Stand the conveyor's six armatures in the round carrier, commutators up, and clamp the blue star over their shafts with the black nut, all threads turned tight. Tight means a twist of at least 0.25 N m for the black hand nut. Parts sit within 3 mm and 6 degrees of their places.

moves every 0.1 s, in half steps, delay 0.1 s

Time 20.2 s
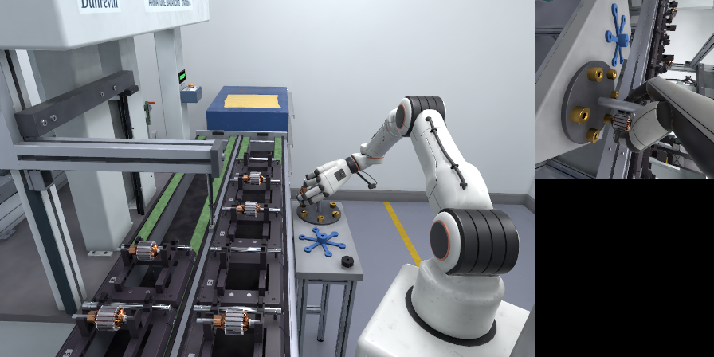C526 R539661543430559541450500414043t522536676i534600678m509600678r486561579l469560572e598559462

Rt500494500i500506500m500506500r500499502l500499502
Rt499491500i500507500m500506500r500496505l501496504
Rt499493500i500504500m500504500r500497510l501496508
Rr500499506l501499505
R501494497r500500504l501500503
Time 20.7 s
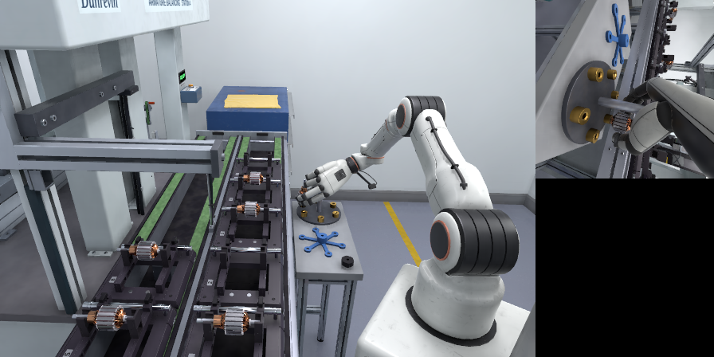C526 R539661543430559541450501414057t521527676i534606678m509606678r486557588l469556579e598559462

R501482497r500500503l501500502
R501468497
R498450497r500500503l500500502
R494434494502500499500r500500503l500500502
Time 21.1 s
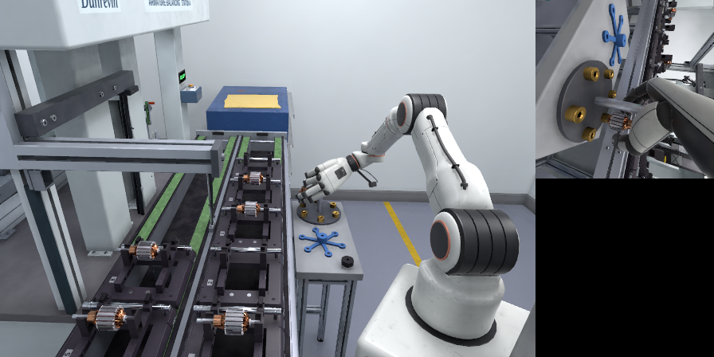C526 R540657543430558541449501414058t521527676i534606678m509606678r486557590l470556581e598555461

R488418486505502493500r500500503l500500503
R482408476507504489500
R475396464509506488500l501500502
R472396451510506485500
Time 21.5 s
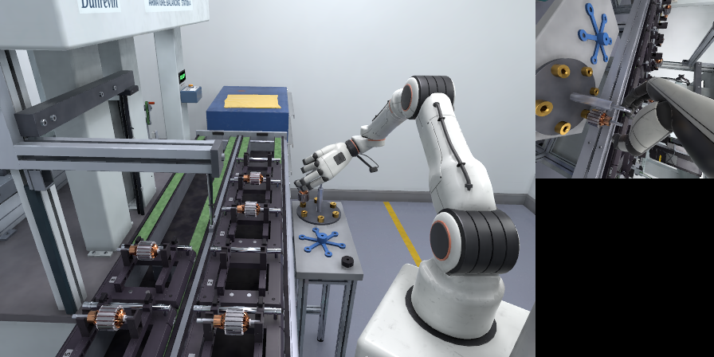C526 R537639540435560546447507415058t521527676i534605678m509606678r486557593l469556584e595537449

R470400439513506483500
R468414428512506481500
R465424419512506481500
R462436409511506482500
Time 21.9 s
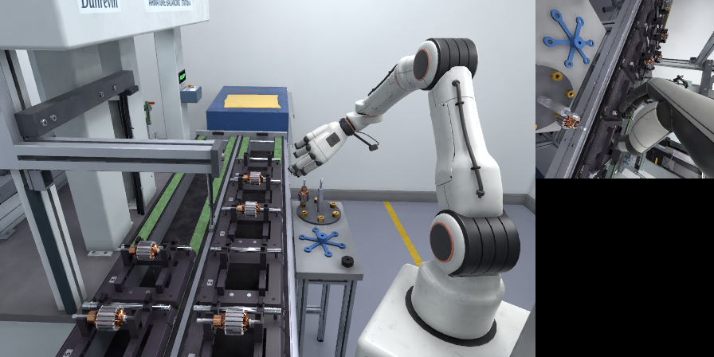C526 R530620527446563555445522420058t521527676i534605678m509606678r486557594l470556584e591517426

R459446397511508482500
R454460388510510481500
R448472382511510482500t500496501i500504500m500504500
R444482378510510485500i500505500
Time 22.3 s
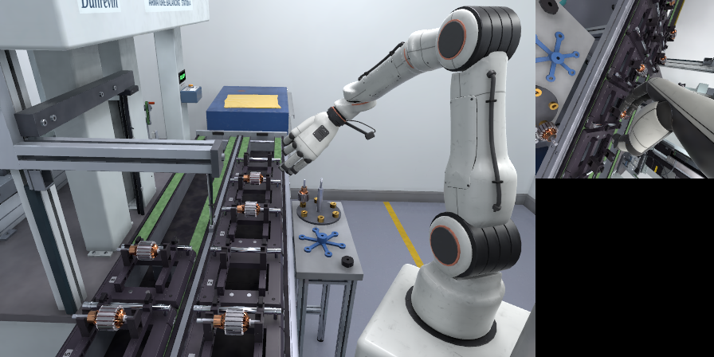C526 R521610506460565565443538427058t521527676i534605678m509606678r486557594l470556584e591507398

R443488376509510488500i500504500
R445490380508506493500t500499500
R445490377505502497500
R451492378502498499500
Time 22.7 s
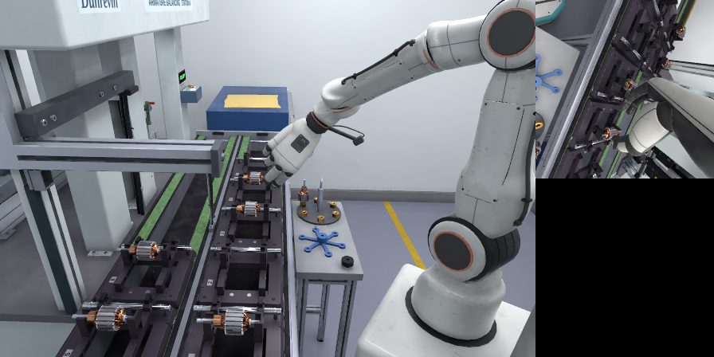C526 R508607476471562573442549435066t521523677i534610678m509610678r486557594l470556584e600505378

R458492379498492501500
R468490376495486499500
R477490372492480493500
R491494372487476485500
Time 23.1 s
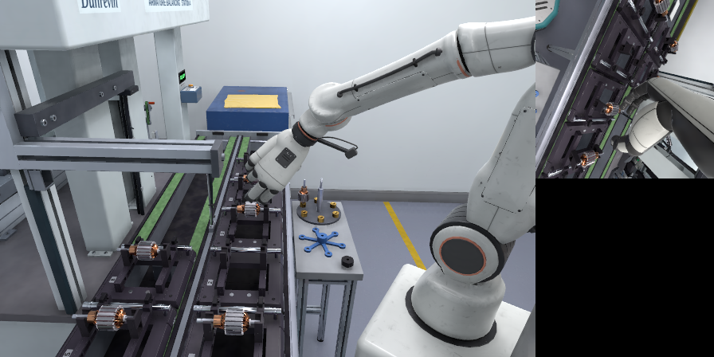C526 R500605453467562571447550432066t521523677i534610678m509610678r486557594l470556584e611506371

R503498376484476479500
R508498373484478472500
R511498374485480470500
R508500373487484469500
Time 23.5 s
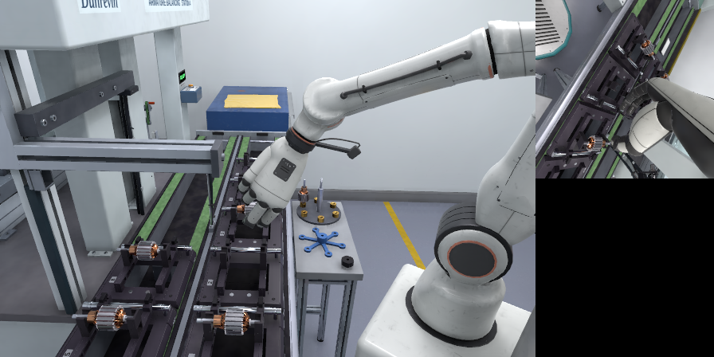C526 R501605425468573561467551421066t521523677i534610678m509610678r486557594l470556584e617507372

R505500372491488468500
R500500371494492469500
R493498371495496471500
R483498369496500470500
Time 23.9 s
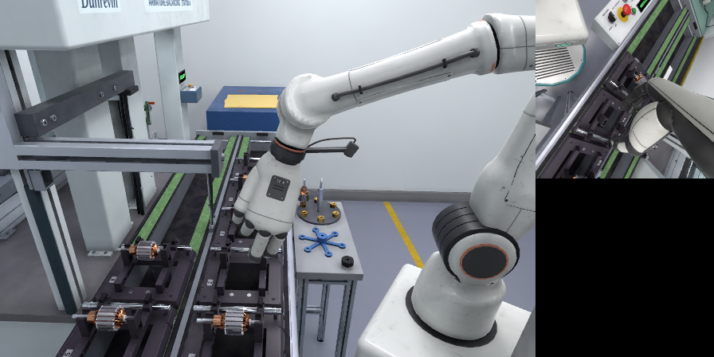C526 R502606397481580556484554417066t521523677i534610678m509610678r486557594l470556584e612506380

R476500373497502471500
R464508380496506472500
R456516391496508472500
R454528411495506475500
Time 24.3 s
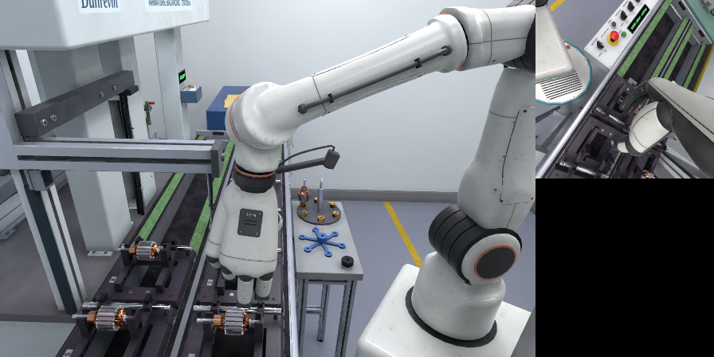C526 R495607368501582557494557418066t521523677i534610678m509610678r486557594l470556584e588505379

R457536433494506478500
R467544459495506482500
R477544481496504489500
R488536500497502495500
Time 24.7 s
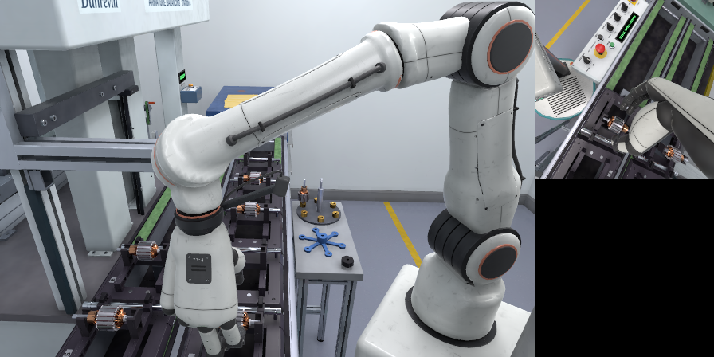C526 R489614357514582555498556417066t521523677i534610678m509610678r486557594l470556584e569510373

R496524509
hold
hold
R503498501498500501500
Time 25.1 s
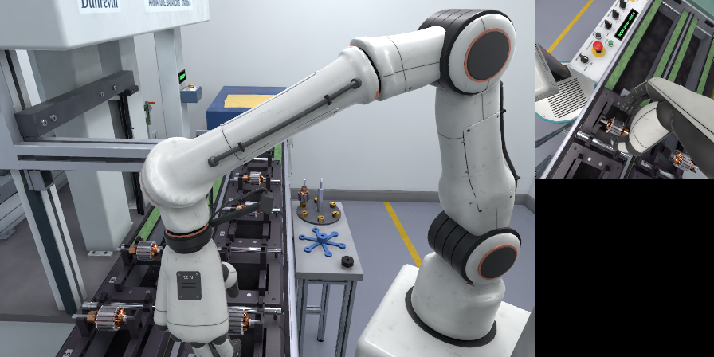C526 R488619358515582554498555417066t521523677i534610678m509610678r486557594l470556584e567510373

hold
R502502503
R502510508
R504520516497500499500
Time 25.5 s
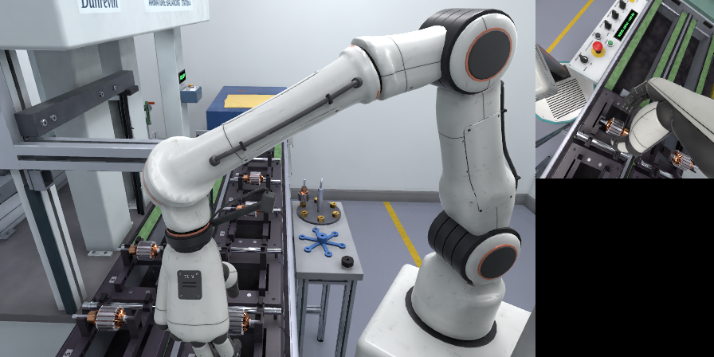C526 R488619358515583554498555416066t521523677i534610678m509610678r486557594l470556584e567510374

R504528523
R505532525t500504500i500497500m500496500
R505528520t500510500i500491500m500491500
R504520516t500513500i500488500m500488500
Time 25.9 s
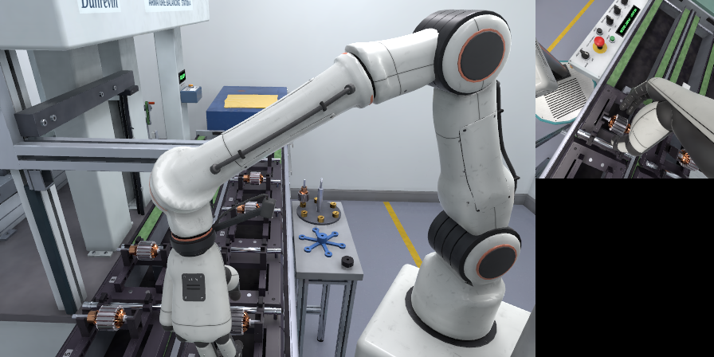C526 R489626363516583553498554416059t521527677i534607678m509606678r486557594l470556584e566511375

Rt500512500i500488500m500487500
R502502503t500511500i500489500m500493500
Rt501508498i499496499m500496498r500500499l500500499
Rt502521493i499491497m499490495r500500496l500500496
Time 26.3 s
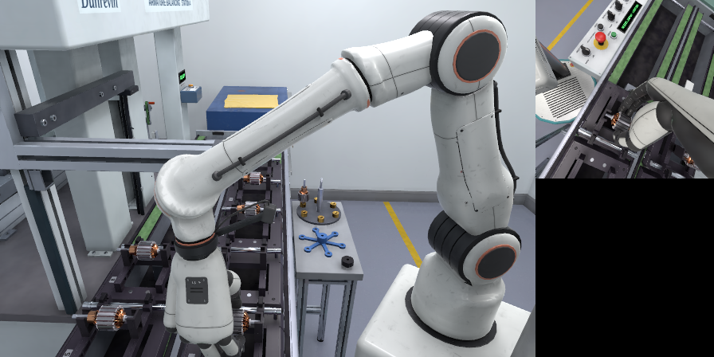C526 R489628363515583553498554416041t521535678i534597679m509598679r486557594l470556584e566511375

R504496502t503534488i498485495m499484493l501500496
R504486502r500500496l501501496
R502474503501500502500t503534489i498482495m500481493r500500496l501501496
R502456503500498507500t503533490i498481495r500500496
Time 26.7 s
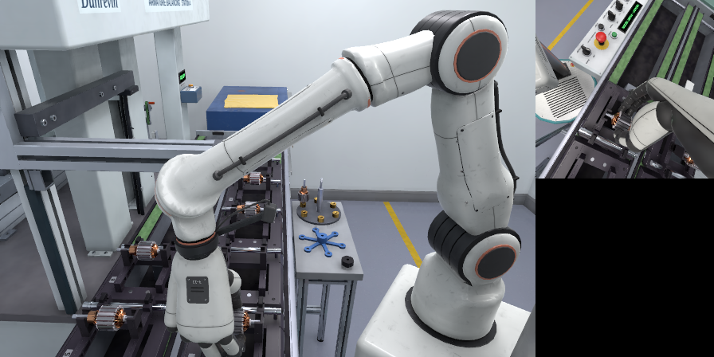C526 R489626364515583553498554416039t521538676i534598678m509598678r486557589l470557580e567510375

R506444506497498511500r500501496l500501497
R510440513493500520500r500501496l500501497
R513444523490500531500
R519450537488498539500i497482495r500501496l500501497
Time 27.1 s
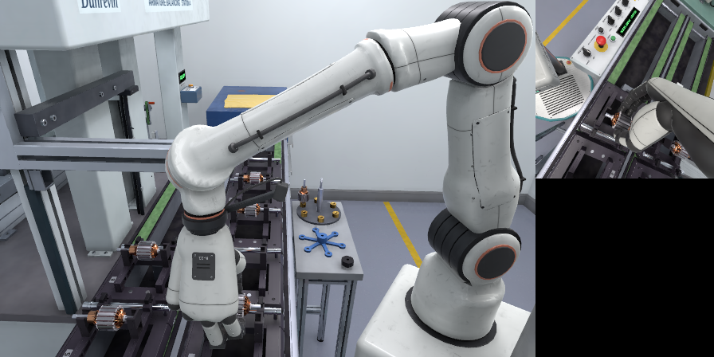C526 R489616366505586550493550414039t521537676i534597678m510597678r486558584l470558576e582506378

R525458552487498542500
R535470581489500541500
R543484607490502538500r499502498l500501499
R546498612491502528500
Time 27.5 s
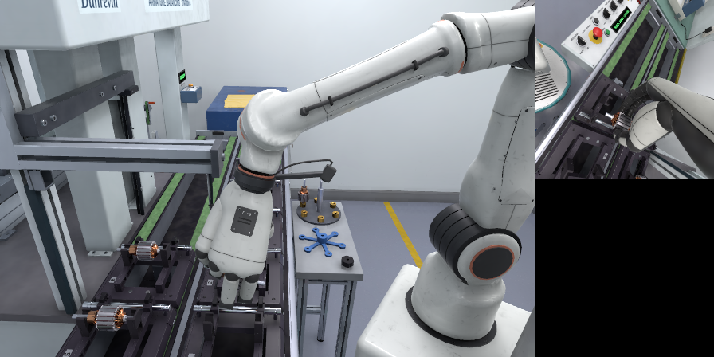C526 R495609382474588541478536409039t521537676i534597678m510597678r486559581l469559573e612506380

R544506609493502520500
R539512604494504513500
R538514603495506512500
R538516603495506512500
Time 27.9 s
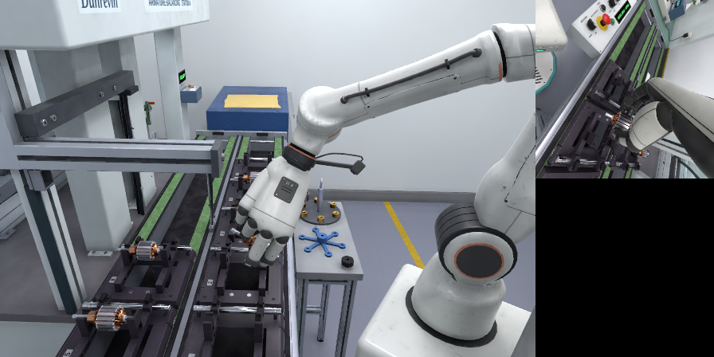C526 R503611404462586535471525408039t521537676i534597678m510597678r486560580l469560573e619508370

R537516605495506512500
R535520609496508514500
R537526613499510514500
R541530620500510516500
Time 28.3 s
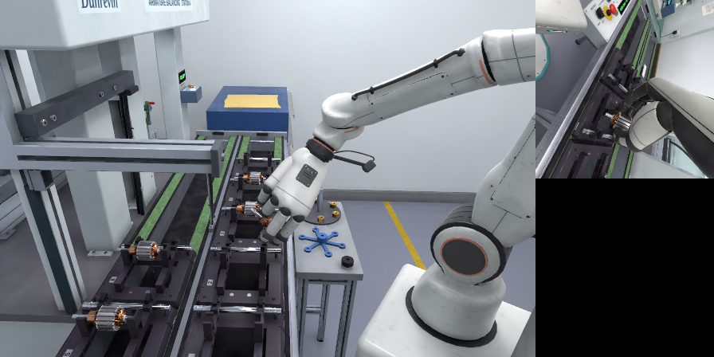C526 R510614424454582533465517408039t521537676i534597678m510597678r486560580l469560573e608506368

R543532619502512515500
R545538619504514516500
R543540616506514519500
R543544616510516522500
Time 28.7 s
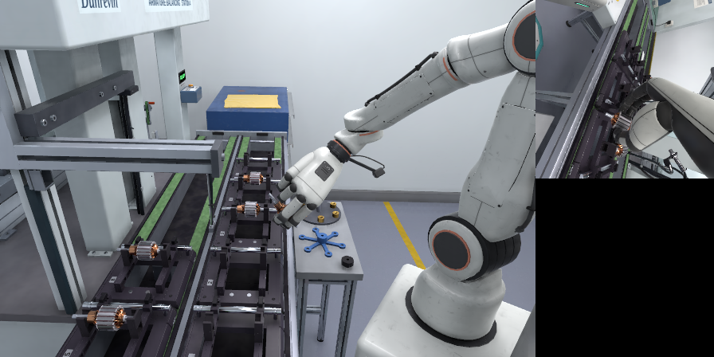C526 R518621449445575537455511411039t522537676i534597678m510597678r486560580l469560573e597505383

R542546614513520523500
R541548612516522523500
R539550612517522525500
R536552611516524528500
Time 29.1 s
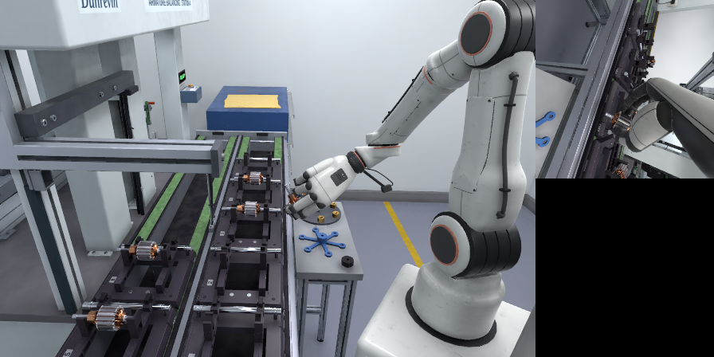C526 R527630475438559551442508419039t522537676i534597678m510597678r486560580l469560573e594508406

R535552609517524529500
R533550606520524530500
R532552599521524529500
R534554596523526528500
